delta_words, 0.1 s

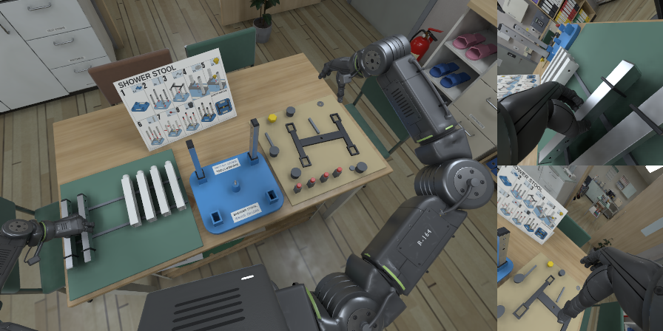R 246 533 540, 0 100 0, -39 0 92, 81, tips 13 -10 103, 18 89 104, 3 90 105, -11 90 102, -24 88 86. L -557 902 213, -7 98 16, -92 0 -39, 16, tips 13 -26 104, 20 -54 105, 6 -54 105, -9 -34 53, -18 -33 48. Base. Camera 1683, 2 88 47, 100 -2 0

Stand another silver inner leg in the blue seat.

Rt500500500i500500500m500500500r500500500l500500500 L up 32 away 1 tipaway 0 close 15t502484494i499508498m500507497r500500498l501500499 B500500500
